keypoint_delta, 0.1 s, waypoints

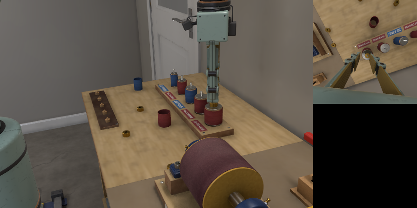R 149 365 887, 1 100 0, 22 0 98, 41. Base. Camera 1300, -3 41 91, 100 6 0

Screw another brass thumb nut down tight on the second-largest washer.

R493500472516501499480501502 B500500500
